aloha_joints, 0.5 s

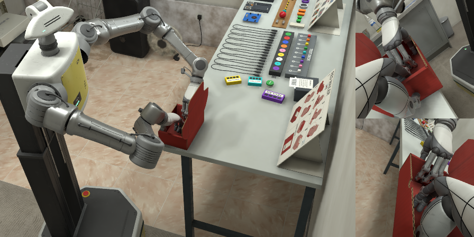R joints 69 20 -104 109 17 -54 83, 461 150 839, 0 1 -100, 64 77 1, 53, tips 13 14 134, 24 83 136, 7 84 135, -11 85 131. L joints 52 66 -86 79 -42 56 70, 528 291 848, -1 -9 -100, 24 97 -9, 18, tips 20 -55 126, 26 -88 136, 7 -89 136, -11 -89 132. Torso joints 789. Base. Camera 741 -1289 2240, -13 73 -67, 99 13 -4
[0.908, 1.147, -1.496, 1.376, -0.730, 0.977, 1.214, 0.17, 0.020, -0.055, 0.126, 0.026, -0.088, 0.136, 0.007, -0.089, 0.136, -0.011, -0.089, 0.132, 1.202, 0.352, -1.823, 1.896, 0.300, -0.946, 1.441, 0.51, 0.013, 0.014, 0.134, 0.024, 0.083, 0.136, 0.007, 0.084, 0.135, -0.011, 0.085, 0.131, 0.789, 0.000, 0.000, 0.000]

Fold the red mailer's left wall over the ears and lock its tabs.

[0.849, 1.126, -1.446, 1.306, -0.623, 1.059, 1.115, 0.00, 0.027, -0.084, 0.101, 0.025, -0.076, 0.136, 0.007, -0.079, 0.136, -0.011, -0.077, 0.132, 1.180, 0.353, -1.824, 1.885, 0.262, -0.939, 1.449, 0.36, 0.015, 0.026, 0.134, 0.025, 0.084, 0.136, 0.007, 0.083, 0.135, -0.011, 0.084, 0.131, 0.788, 0.000, 0.000, 0.000]
